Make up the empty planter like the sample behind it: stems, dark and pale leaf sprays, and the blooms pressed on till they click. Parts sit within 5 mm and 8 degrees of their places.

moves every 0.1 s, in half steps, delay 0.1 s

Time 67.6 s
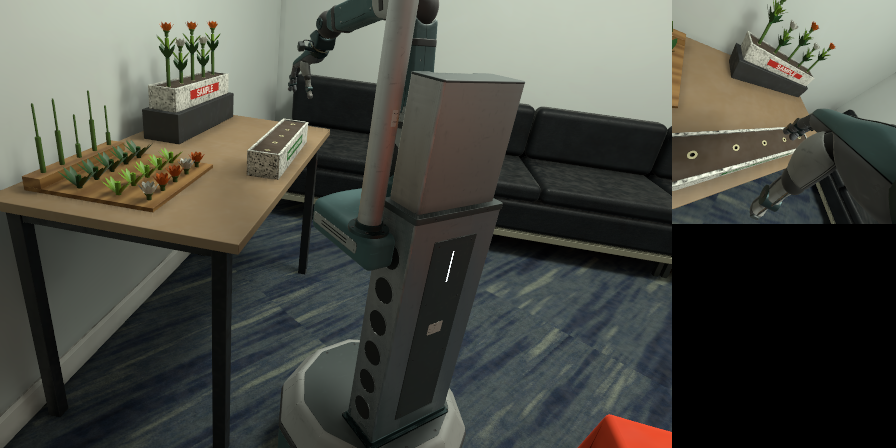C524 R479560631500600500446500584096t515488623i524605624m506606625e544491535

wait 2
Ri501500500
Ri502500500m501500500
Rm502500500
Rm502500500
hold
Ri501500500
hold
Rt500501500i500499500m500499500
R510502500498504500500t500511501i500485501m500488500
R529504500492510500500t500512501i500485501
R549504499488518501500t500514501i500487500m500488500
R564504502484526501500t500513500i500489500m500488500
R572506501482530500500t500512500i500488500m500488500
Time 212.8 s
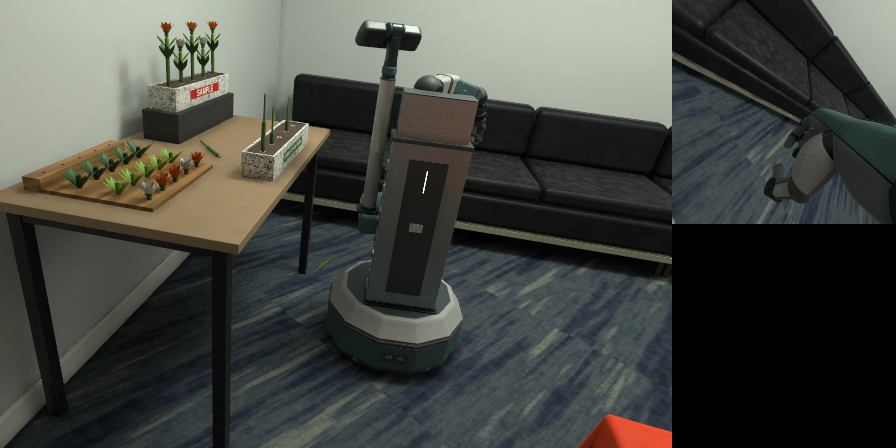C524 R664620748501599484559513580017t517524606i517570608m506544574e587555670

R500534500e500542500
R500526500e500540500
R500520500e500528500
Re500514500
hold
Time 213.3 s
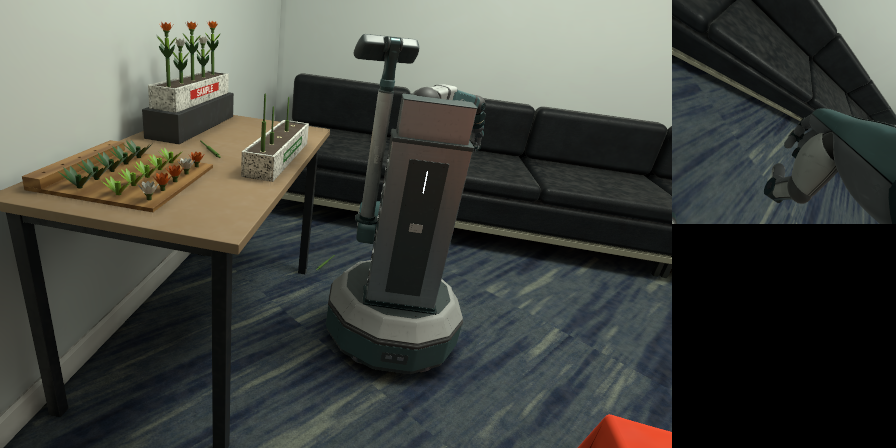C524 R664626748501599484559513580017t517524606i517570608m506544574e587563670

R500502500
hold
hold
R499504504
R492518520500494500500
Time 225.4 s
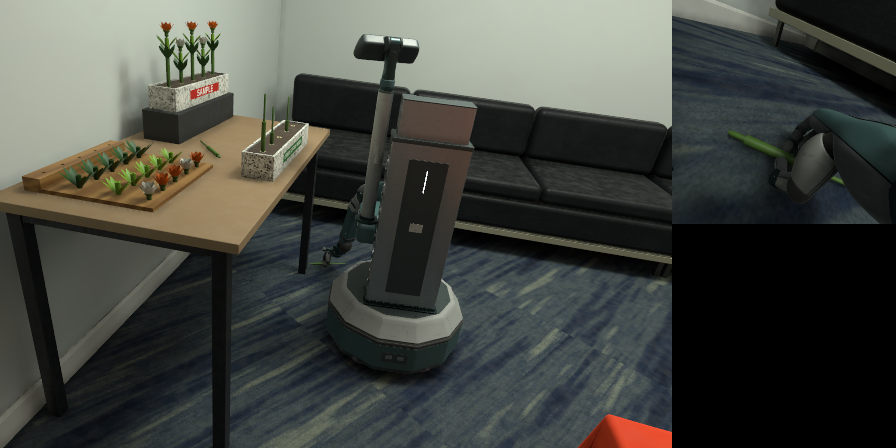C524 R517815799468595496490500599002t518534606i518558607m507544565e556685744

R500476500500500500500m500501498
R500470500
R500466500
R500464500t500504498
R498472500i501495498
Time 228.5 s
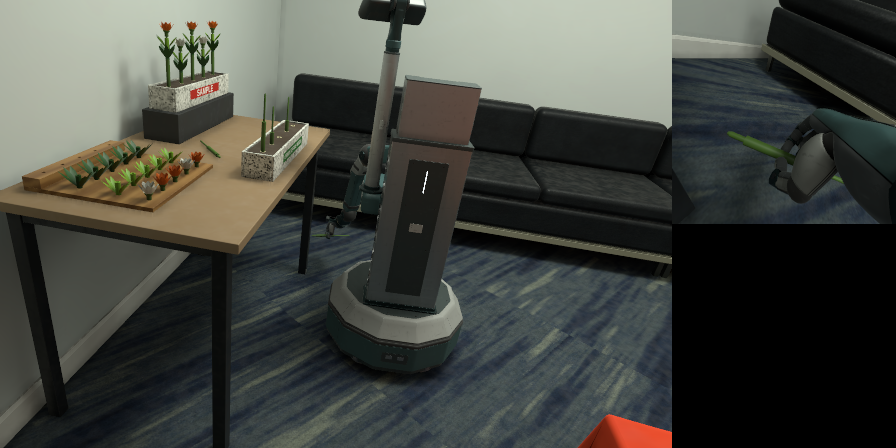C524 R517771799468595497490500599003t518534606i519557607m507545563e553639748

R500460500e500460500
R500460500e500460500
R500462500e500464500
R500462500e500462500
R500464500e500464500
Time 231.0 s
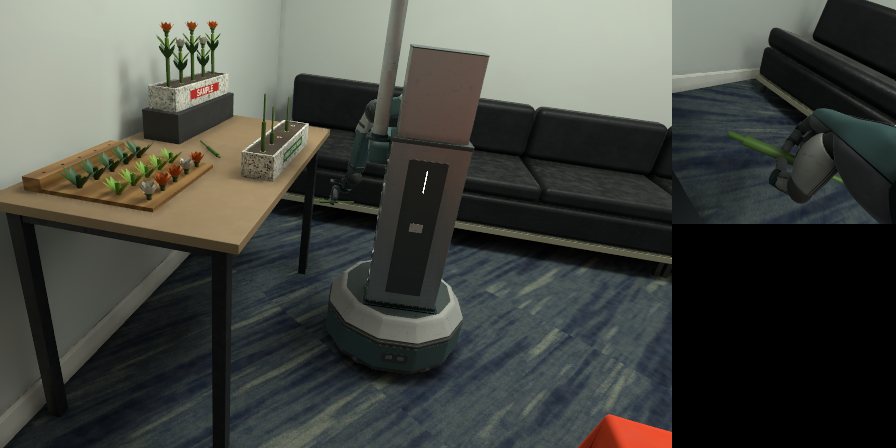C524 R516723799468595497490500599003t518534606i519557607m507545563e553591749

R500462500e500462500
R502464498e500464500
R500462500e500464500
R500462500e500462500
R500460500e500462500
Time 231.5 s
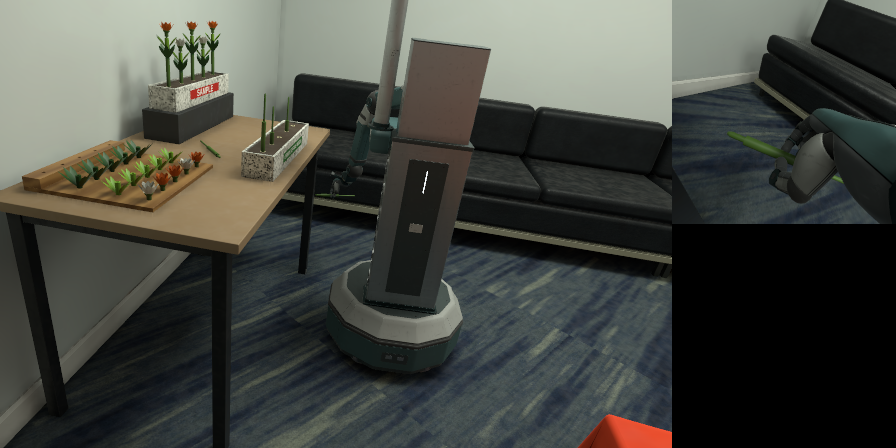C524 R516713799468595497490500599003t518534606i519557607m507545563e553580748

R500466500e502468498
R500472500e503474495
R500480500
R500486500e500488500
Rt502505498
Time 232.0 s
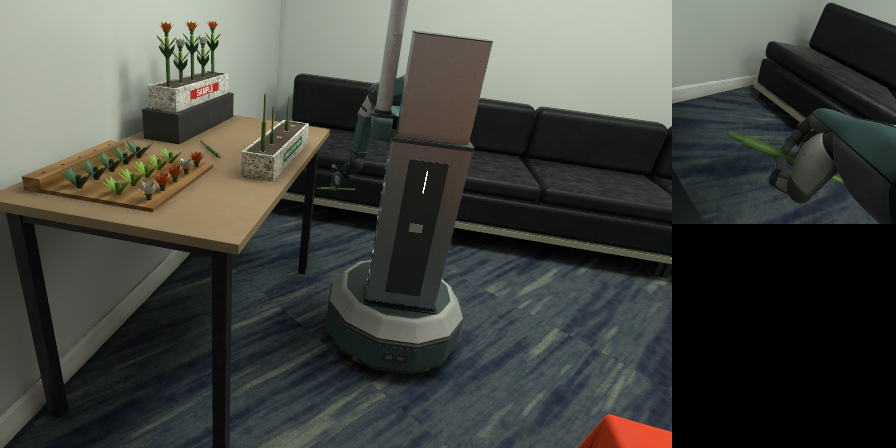C524 R517706799468595496490500599003t518534606i519557607m507545563e554574748

R500496500
hold
hold
R515478495500502500500
R532456487500504500500
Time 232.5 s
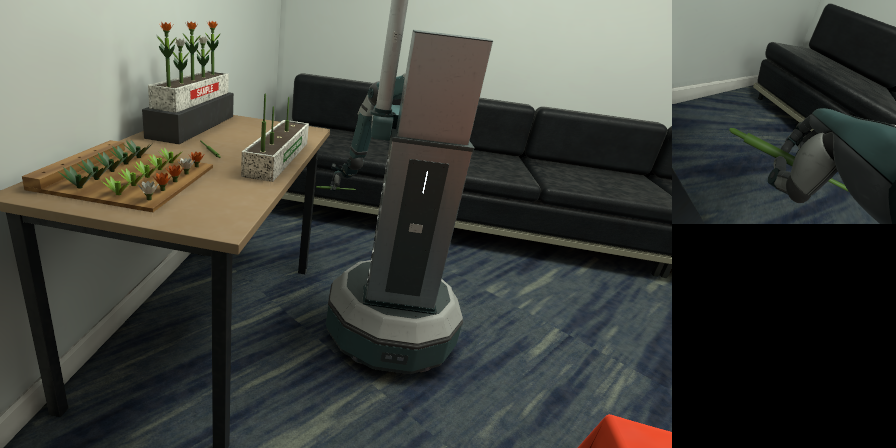C524 R517705799468595496490500599003t519534607i519557607m507545563e554571749

R546434476503502497500
R554420466507498496500
R551410462511494494500
R545404461512490491500
R537398461513484487500
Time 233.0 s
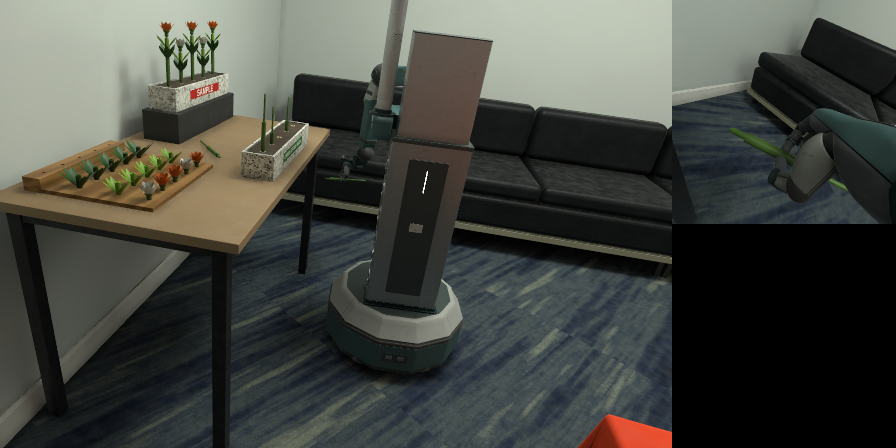C524 R528688792470595501489495599003t519534607i519557607m507545563e556553753

R529396463515480486500
R519394465519478486500
R511394467521476483500
R505396468521474483500
R499398469521474483500
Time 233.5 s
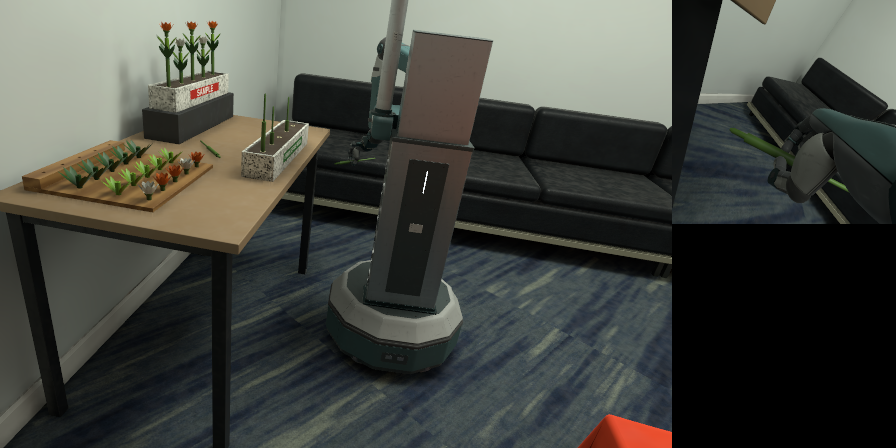C524 R536661784481597513471482594003t519534607i519557607m507545563e557527751

R496402470521474483500
R492406471523472483500
R488410472523472483500
R484416475523474483500
R482418475523474483500
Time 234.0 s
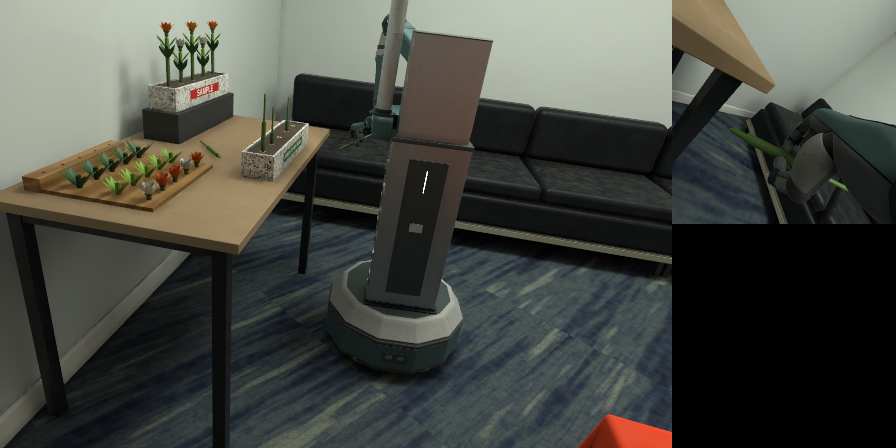C524 R535635776491595529447471579003t519534607i519557607m507545563e558505741

R478420474523474483500
R474424473521474485500t499505497i501495497
R472428473521474485500
R465434473523472485500
R461438474524472487500
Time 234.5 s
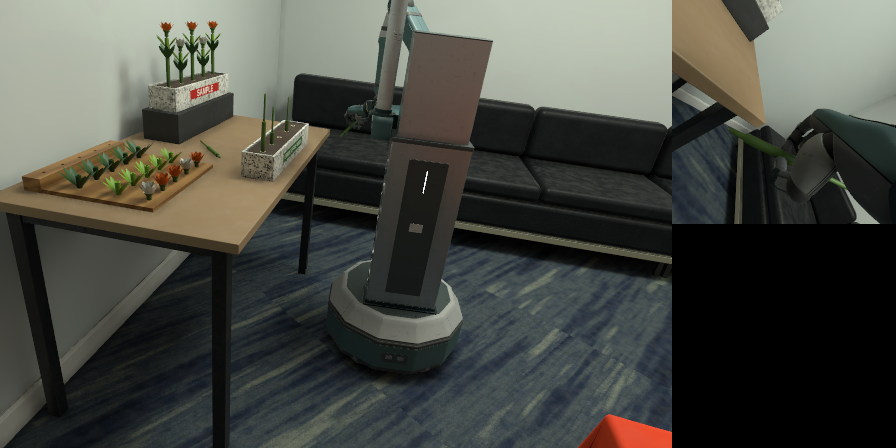C524 R529613770495587548424466555003t518534606i519557607m507545563e560486725

R455442473524472487500
R451446472522472487500
R446452471522472489500
R444456469524472489500
R442462468525472491500
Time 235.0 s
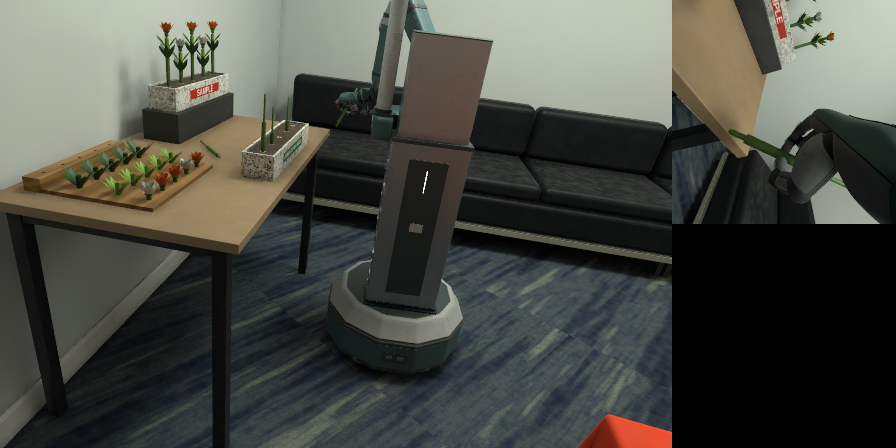C524 R518599764492577563410467529002t518534606i519557607m507545563e560479714

R441464466525472491500
R438468460525472491500
R437468456525472492500
R438468452525472492500
R439468448525472492500
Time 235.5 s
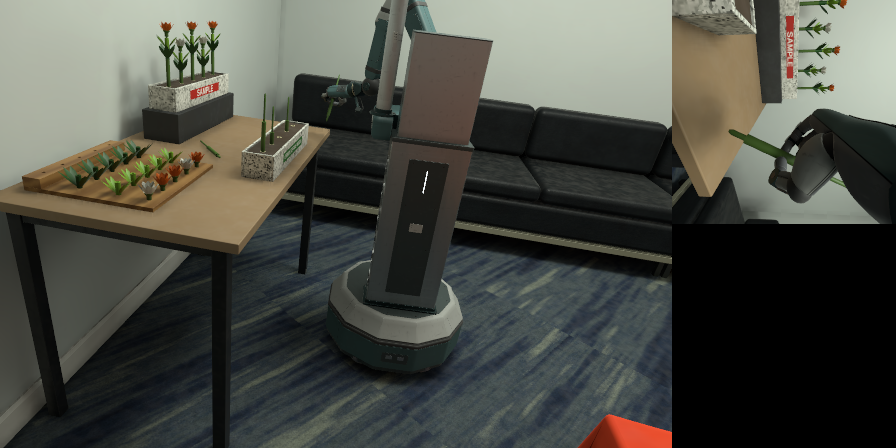C524 R501589754479561576404473495002t518534606i519557607m507545563e558476704

R442468439523472495500
R442466433524472497500
R447464426526470496500
R449462419526470496500
R454458412522470499500
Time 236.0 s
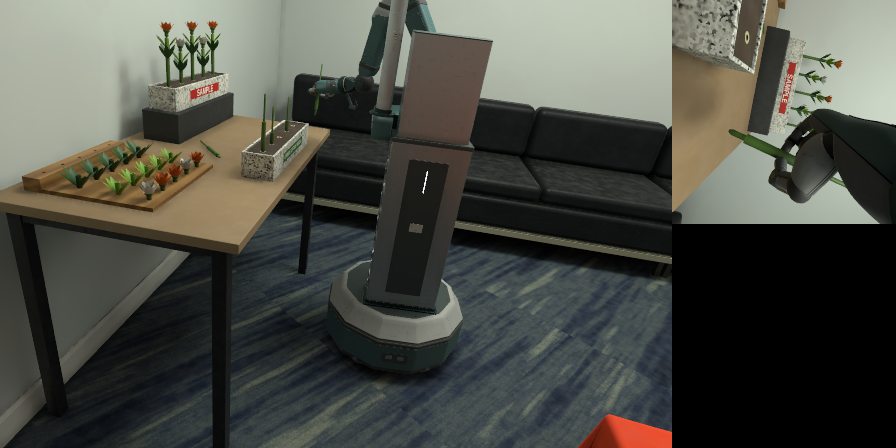C524 R487580740463546581407481468002t518534606i519557607m507545563e557474696

R455458409520470500500
R455458406515472501500
R457460405508474500500
R459466415504478501500
R464474430500482500500
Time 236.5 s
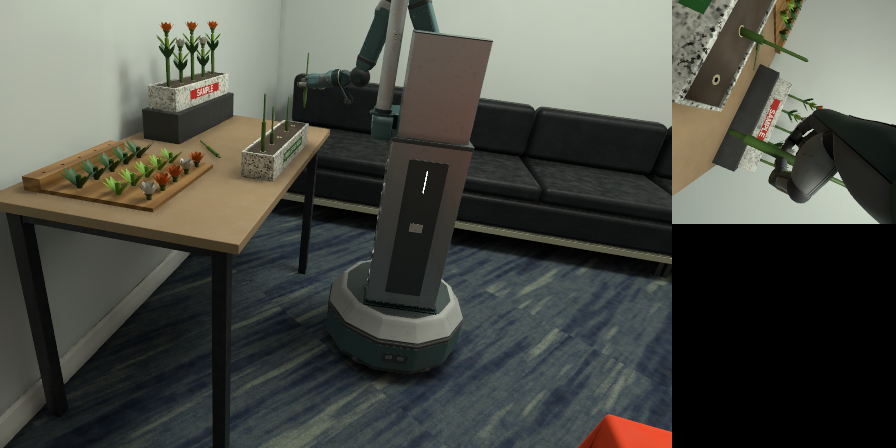C524 R474568715442533574419489442002t518534606i519557607m507545563e562469684

R476486458498490500500
R492496481
hold
hold
R502500498500500500500
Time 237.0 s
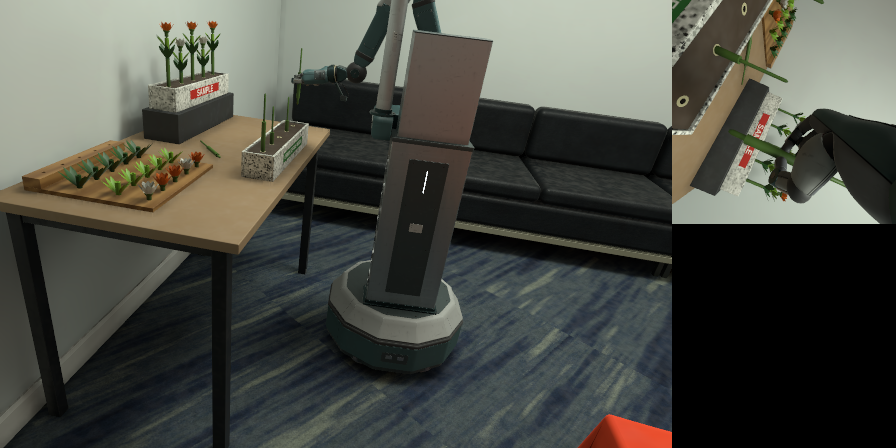C524 R470565707437533570423488437002t518534606i519557607m507545563e563469683

hold
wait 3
R494498491500498500500
R488498482500496500500
R486498485500496500500
R490498490
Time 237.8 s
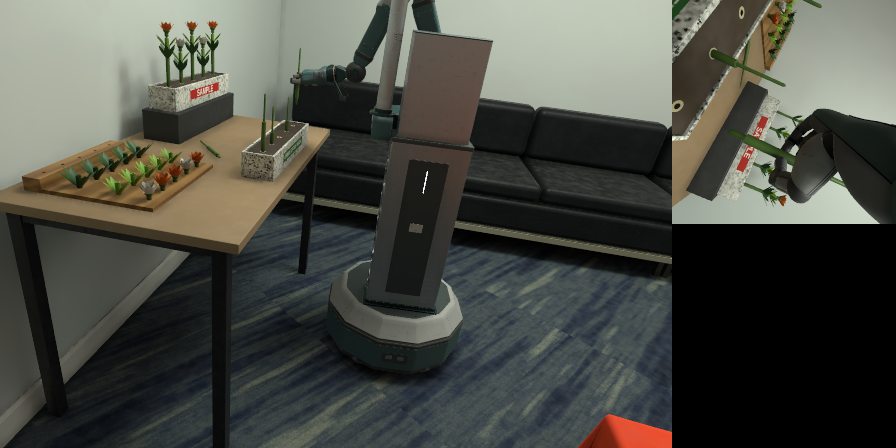C524 R468565705436533569425488435002t518534606i519557607m507545563e563469682

R495500495500498500500
hold
hold
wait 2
R500514500
R500532502502500502500
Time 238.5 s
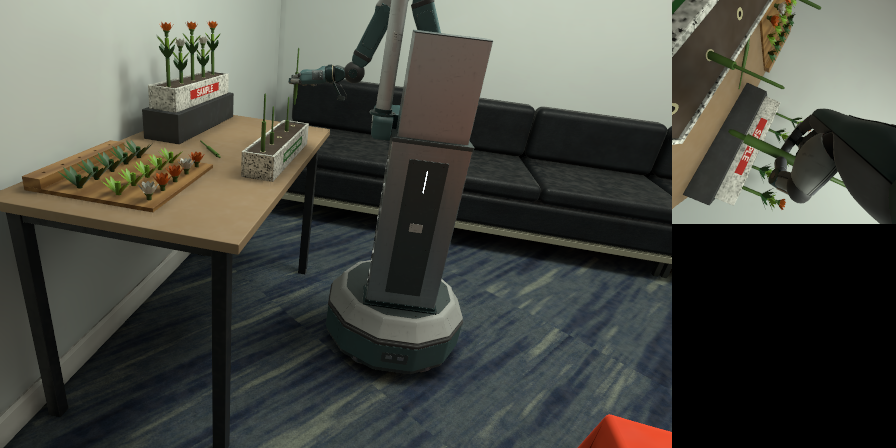C524 R467565704435533569425488435002t518534606i519557607m507545563e562469682

R498544502
R498546502502500502500
R500546500504500501500
R500546500
R498540500
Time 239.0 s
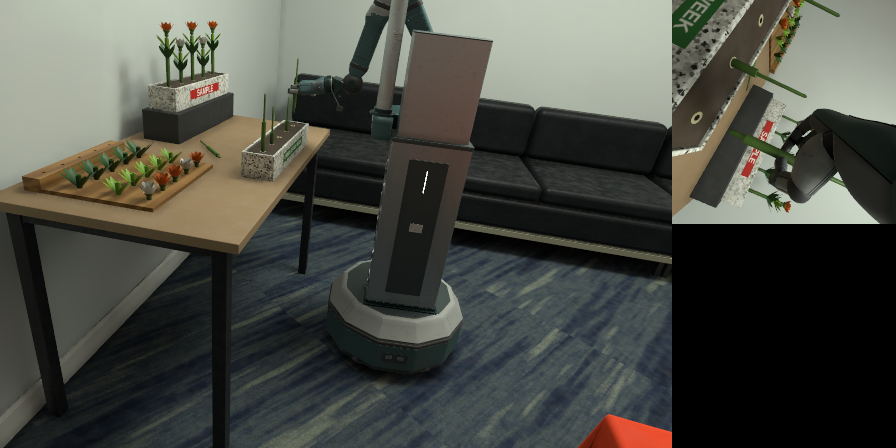C524 R467576704435531569425489434002t518534606i519557607m507545563e550475684

R500532500502500500500
R500518500
hold
hold
hold
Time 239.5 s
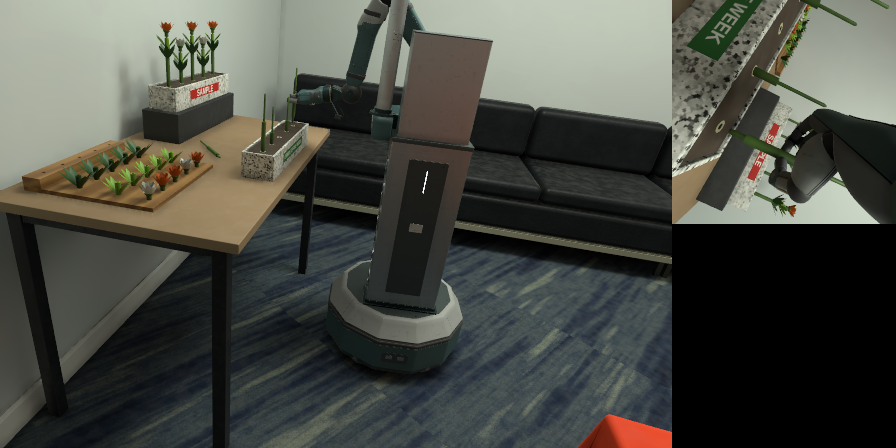C524 R467582704434530569426490434002t518534606i519557607m507545563e543480685

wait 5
R500500502
hold
hold
hold
R500508500500500498500
R498518500497500497500
R498520500
R500516500
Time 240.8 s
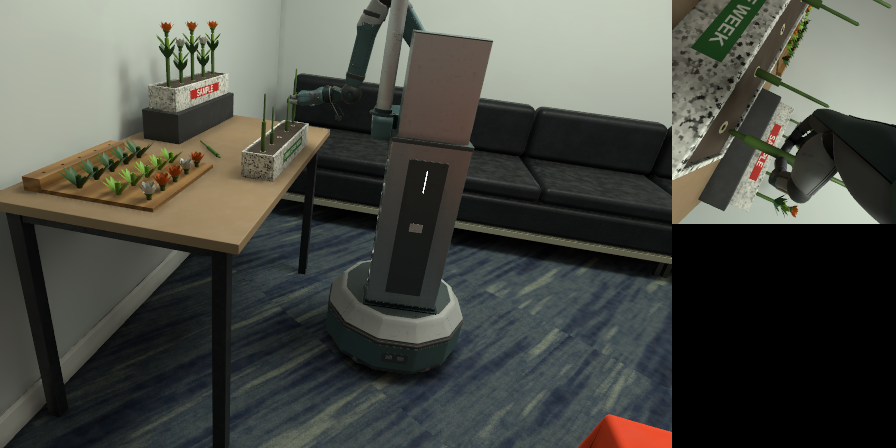C524 R467584705435531569425491434002t518534606i519557607m507545563e542481685

R502514500
R502514500
R500514500
R500512500
hold
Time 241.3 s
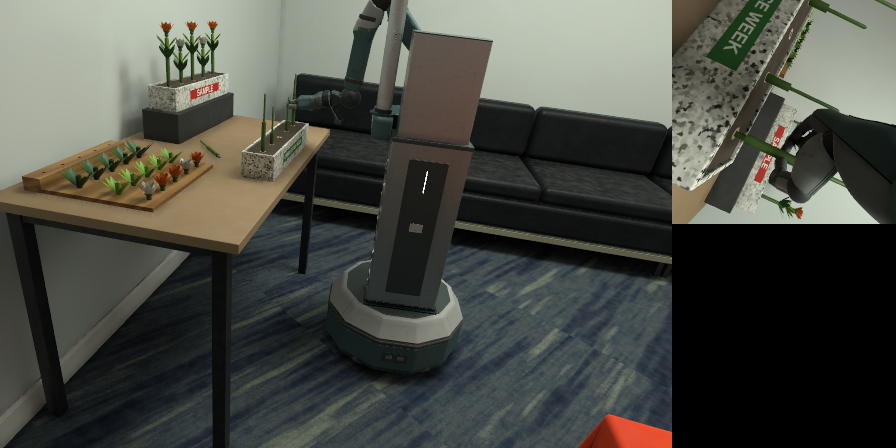C524 R467589705435532569425491434002t518534606i519557607m507545563e538484686

hold
R500500500
hold
hold
R500510500t500502499i500497499
R500518500t501500500i500499500
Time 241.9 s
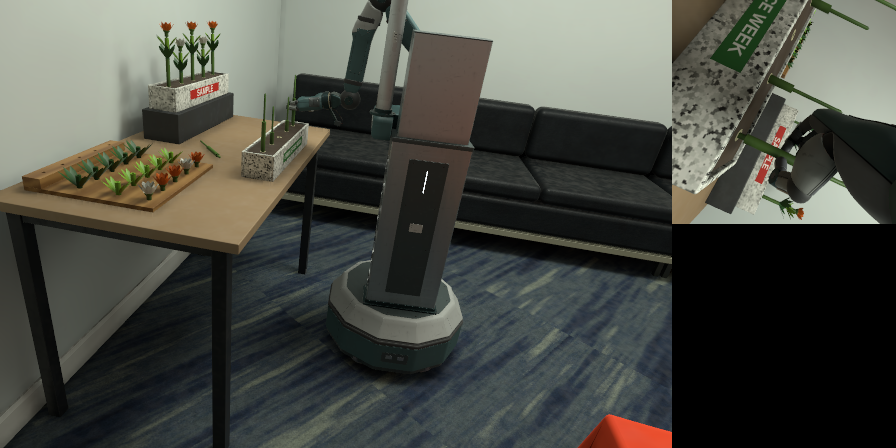C524 R467589705435532569425491434002t518534606i519557607m507545563e537485686

R500514500t500498500i500502500
Rt500495501i500504500
R502500500t499490500i499511499m500499503
Rt499490501i499511500m500499506
Rt499495499i499507500
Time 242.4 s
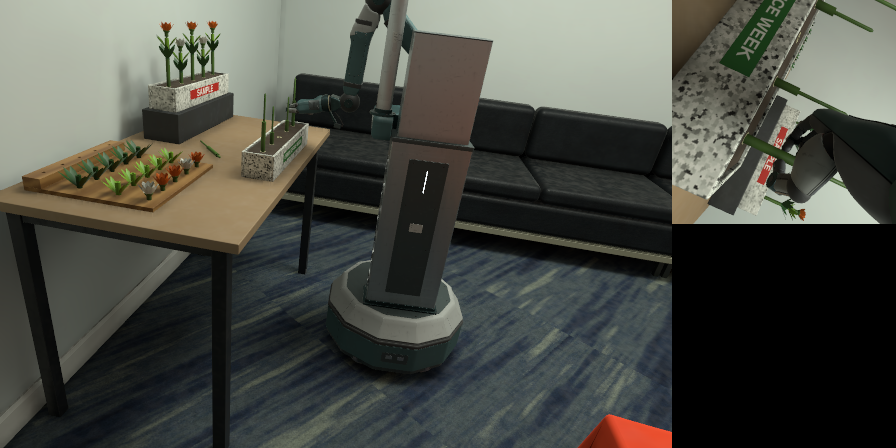C524 R467592705435532569425491434014t518526607i518565607m507545564e535487686

Rt499500499m500500506
Rm500500505
Rm500499505
hold
R502500500
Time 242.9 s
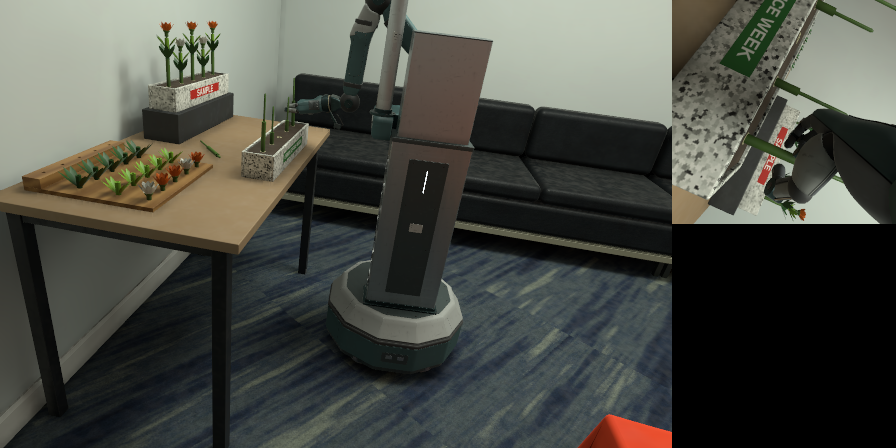C524 R467592705435532569425491434017t517524606i517569607m507544573e535487686

R513500487500498500500
R525500474500496500500
R530498469500494500500
R527500472500494500500
R517500484
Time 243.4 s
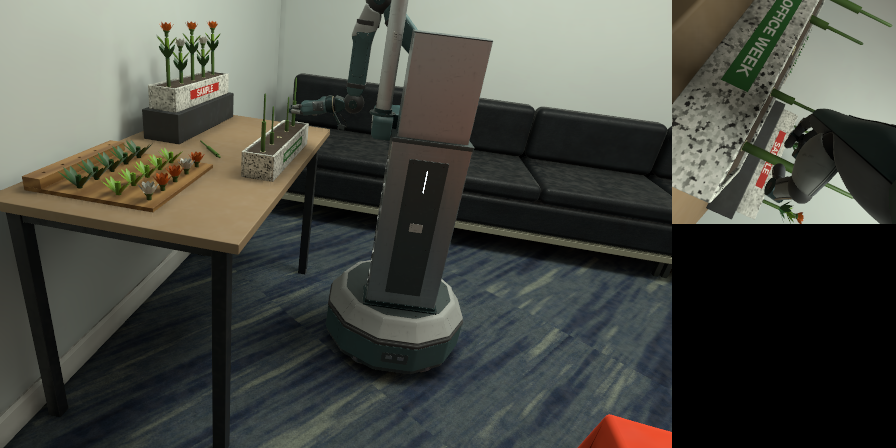C524 R472592700433532567427491432017t517524606i517569607m507543574e536486684

hold
hold
hold
hold
hold
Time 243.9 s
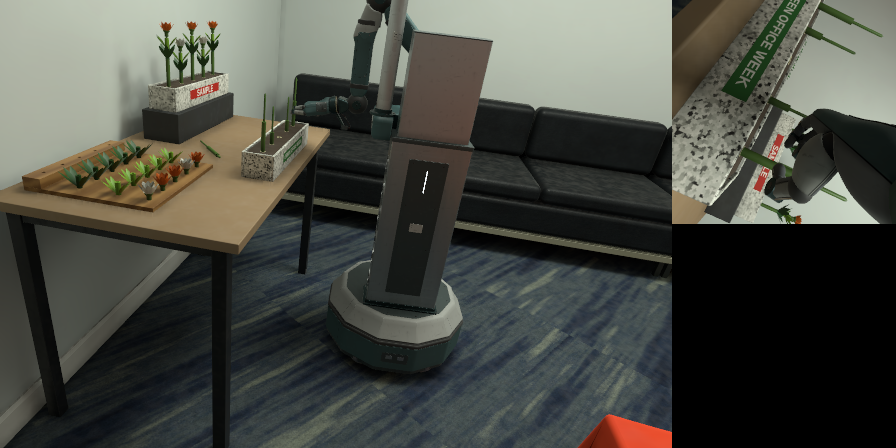C524 R473592698432532566428491431017t517524606i517569607m507543574e536486684

hold
R500474502
R501446506500502500500
R498414509493504495500
R491398506488504490500
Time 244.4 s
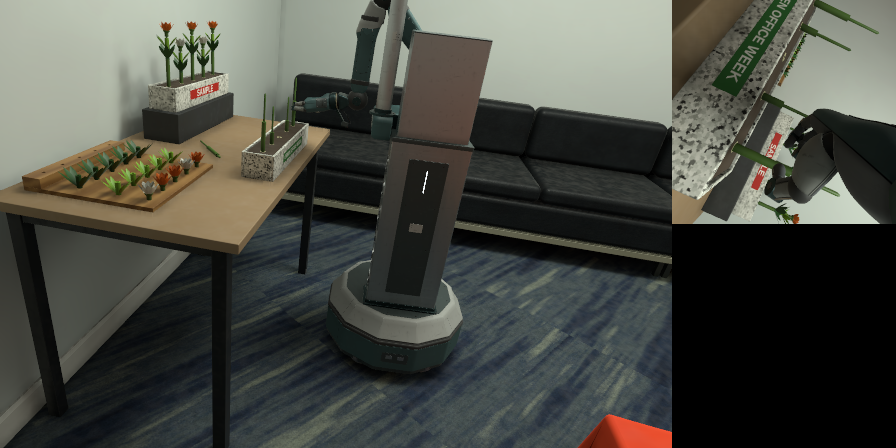C524 R473585699433532567428491432017t517524606i517569607m507543574e547477683

R482404483485500489500
R469426460483494487500
R442458441478492484500
R422484435475492481500
R408508434475494479500
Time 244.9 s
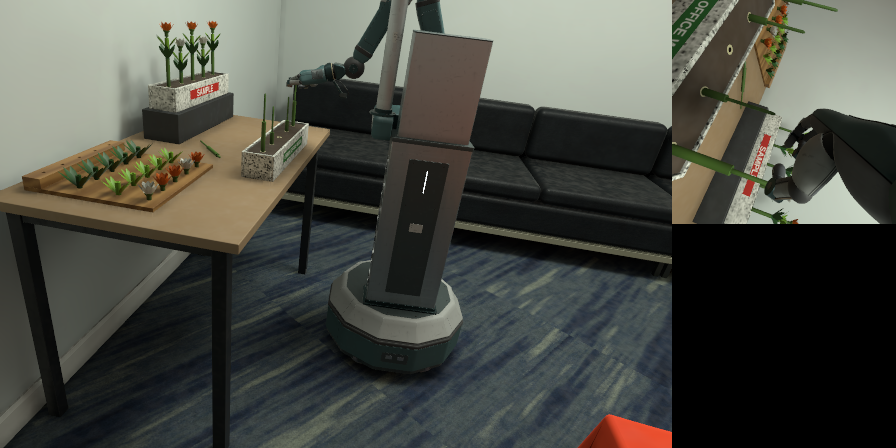C524 R464567691436550559428488432017t517524606i517569607m507543574e566468678

R405524439476498477500
R403534441476502477500
R404540443476504477500
R406548445476506477500
R409552448478508476500
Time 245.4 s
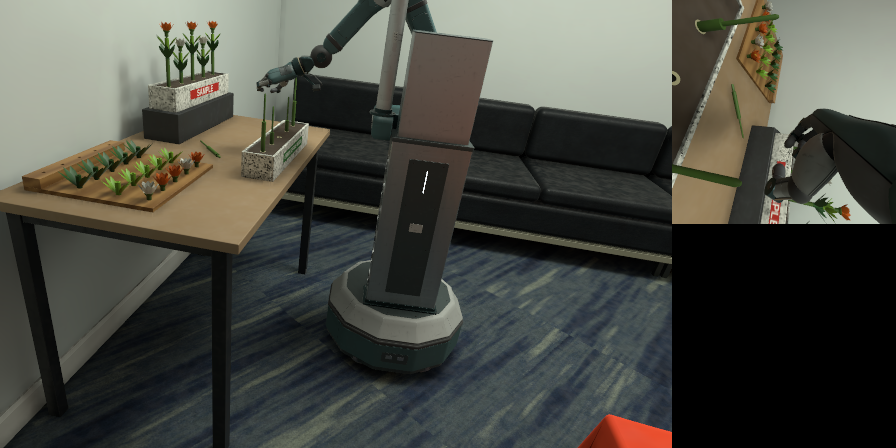C524 R439575676450574546425490435017t517524606i517569607m507543574e547477675

R409558448480508476500
R411562450481508478500
R417570451483510479500
R422576452486508483500
R429584454488508484500
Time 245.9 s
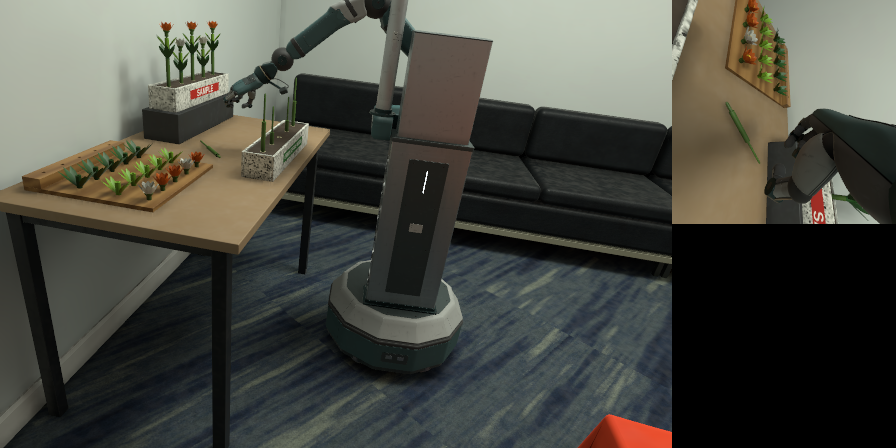C524 R419589664469588536419496442017t517524606i517569607m507543574e530492671

R434588459491506488500
R446584467494502493500
R458576475
R472560486
R484542493
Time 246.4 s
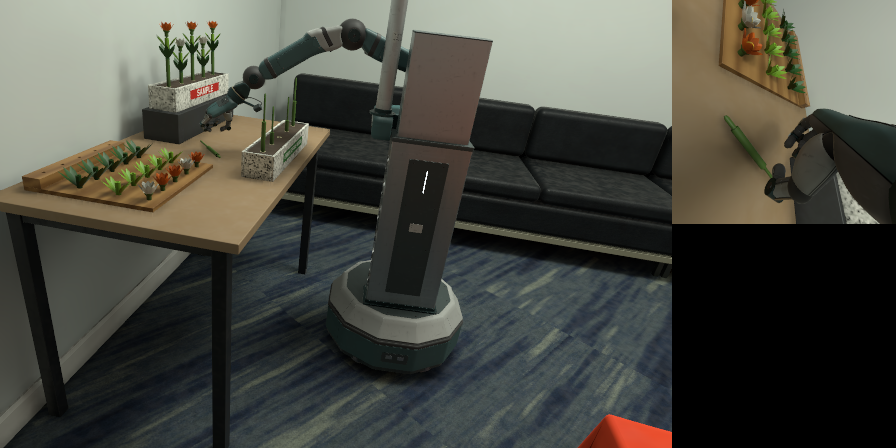C524 R403611654480593531416501445017t517524606i517569607m507543574e513521667

R491524498
R496514499
R498508500
hold
R500500500
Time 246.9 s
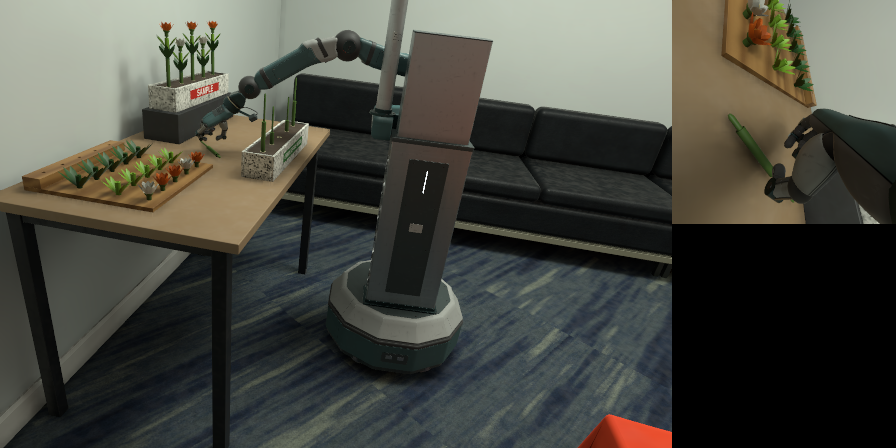C524 R401616654479593531417500445017t517524606i517569607m507543574e512525666

hold
hold
R500512500t500504500i500496500
R500526502500502498500
R500536502t501504500i501496500
R500538502i501496500
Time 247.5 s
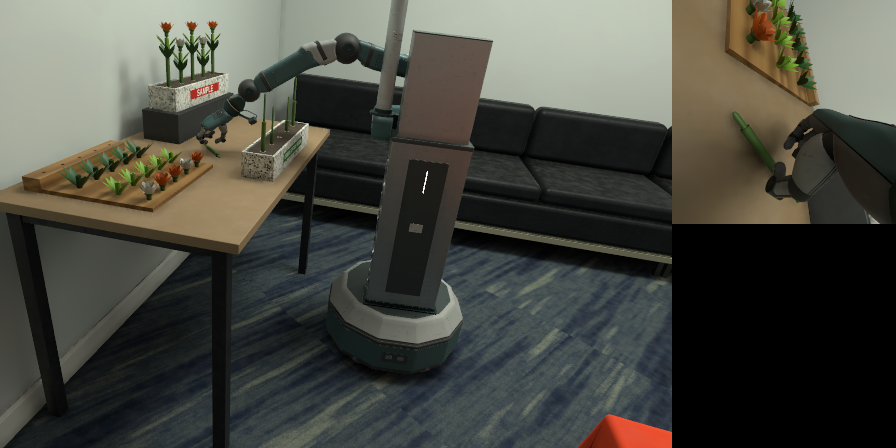C524 R401620654480593531416500445012t517528606i518566607m507543574e511529666

R500534500t500502500i500496500
R500528500t500498500i499500500
R500516500t500501500i500498500m500500499
Rt500503500m499500500
R502502500t500501500
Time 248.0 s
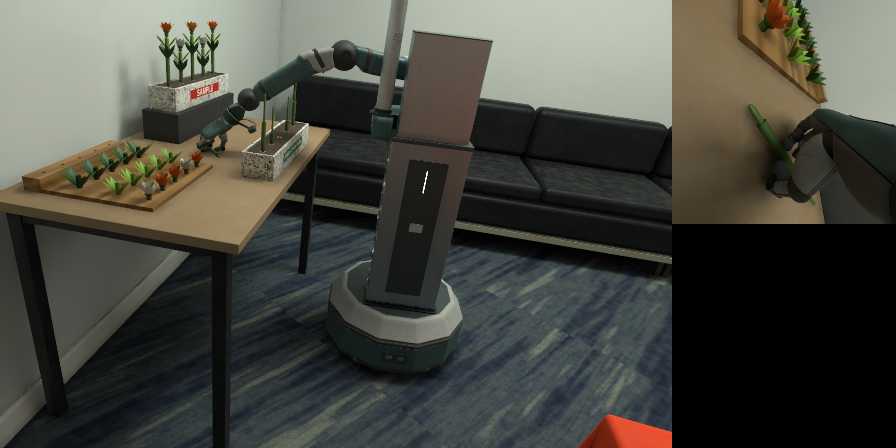C524 R401626654480593531416500445008t517530606i518562607m506543573e510533666

R502502500498502500500t500503499i500496499m500500498
R500502500495506497500t501505498i501494498m500500497
R500502500490512494500m500500497
R500500502486518493500t500500501i499503502m500500502
R500500502484522491500m500500502
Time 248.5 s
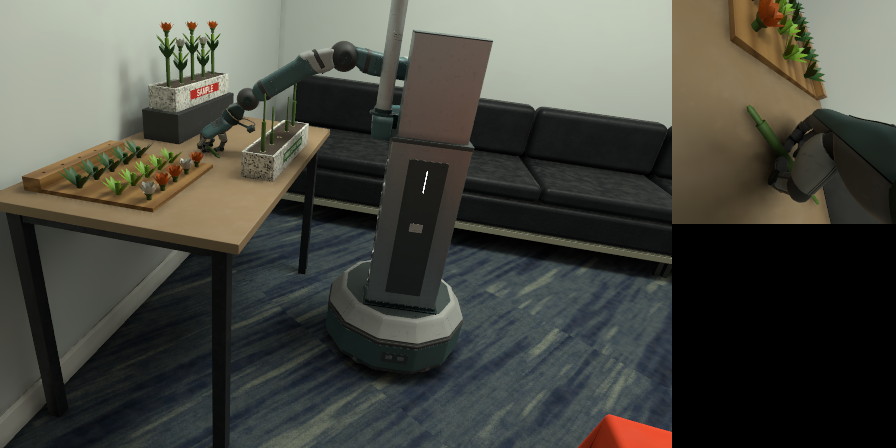C524 R402626654486595526412500452003t518533605i518559606m506543571e510534667

R500500502482524492500i499504502m500500502
R500502502482524492500t500499501m500501502
R500502502482524494500i500503501
R500502502483524496500
R500502502483524496500
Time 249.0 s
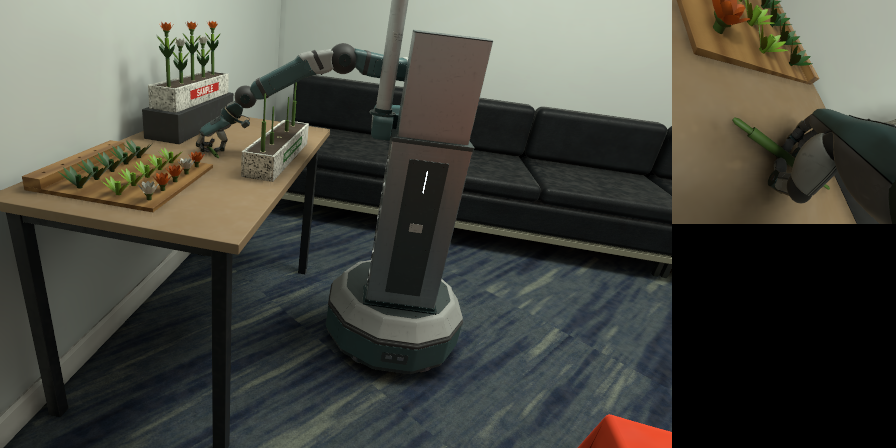C524 R402626654496599512404500473006t518532607i518562607m506544574e510536667

R500502502483524496500i499502502
R500502500483526496500
R500502500481526498500t500500499i499501501
R500502502482524500500i499501501
R500502502482524500500
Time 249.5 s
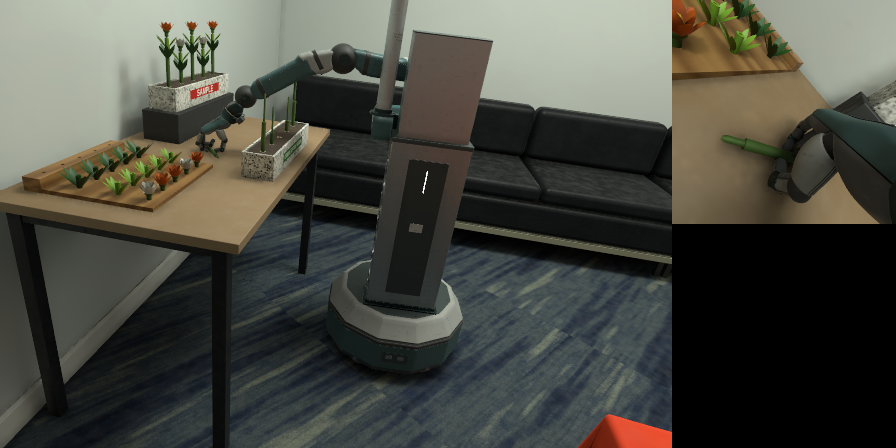C524 R402626653500600497400500493006t518532606i518562608m506544574e510536668

R500502502482524500500
R500502502482524500500i500500501
R500502502482524502500
R502502502482524502500
R502502502480524504500
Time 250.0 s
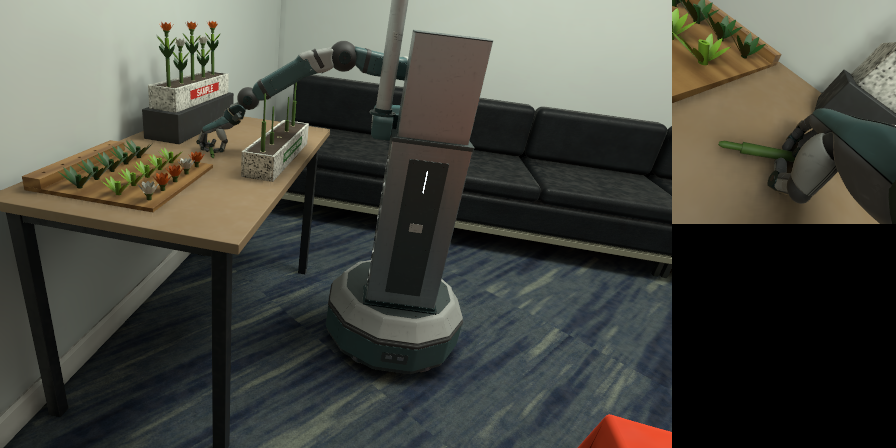C524 R402626653496598480402500518006t518532606i518562608m506544574e510533669

R502502502482522504500
R500502502484518503500t500501500
R500504500488512503500i499499500
R502504500494506501500t500501500
Ri500499499
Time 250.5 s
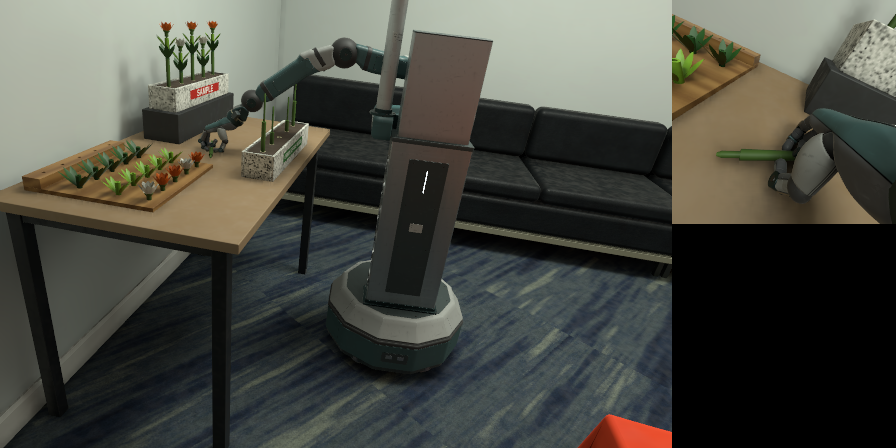C524 R402626653490595469405500531007t517531606i518562609m506544573e511531669

Rm500499501
Ri500499499
Rt501502500i500499499m500500502
Rt501502499i500498499m500500501
Rt501504498i501496498m500501499
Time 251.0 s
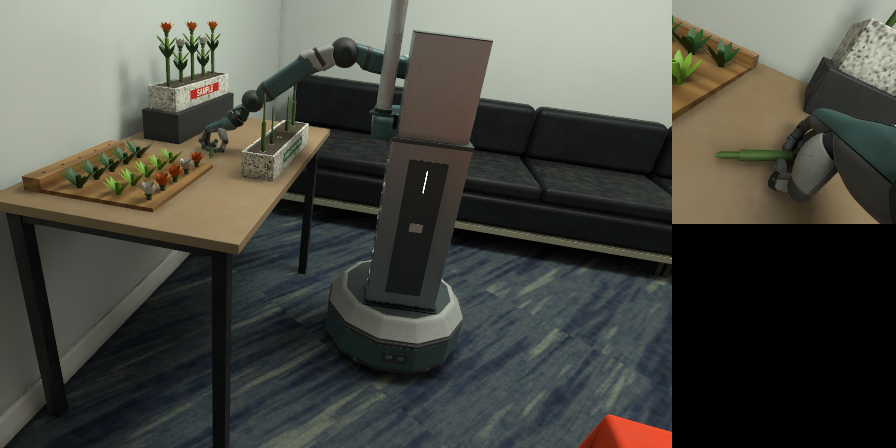C524 R402626653489595469405500531006t517532607i518562608m506543573e511531670

Rt501506497i501494497m500500497
Rm500500497
Rm500500497
Ri501496499m500500497
R500500498t500502499i500498500m500500497
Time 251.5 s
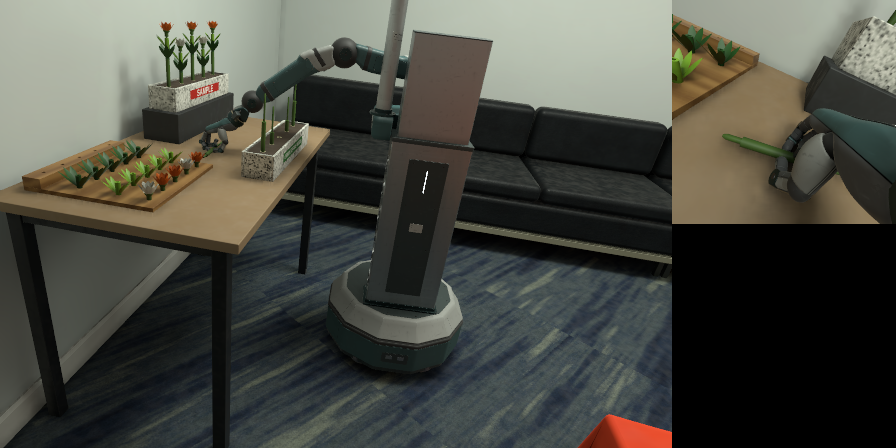C524 R402627653490595469405500531002t518534605i518559606m506543569e510531669

Rt500501500i500499501m500500497
Ri500499500m500501498
R500498500
R500494500
R500488500i501498499m500500501
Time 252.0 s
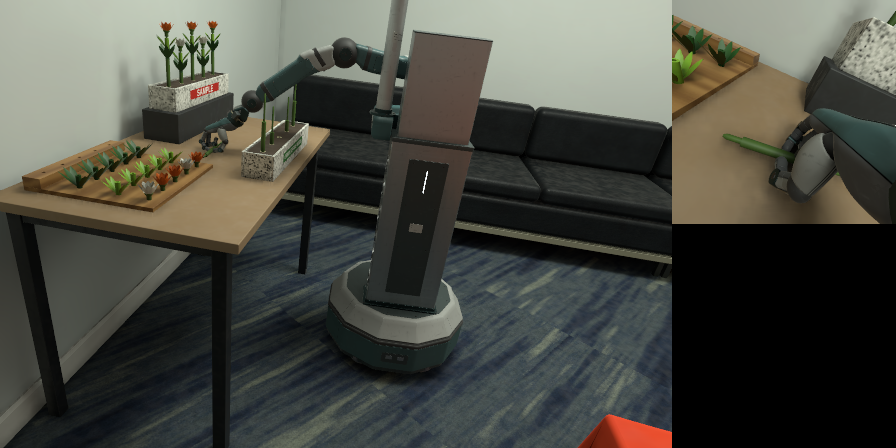C524 R402626653490595469405500531003t518534606i518560608m506544566e511531669

R500482500t500502499
R500478500i500498499
R500474500
R500470500
R500466500
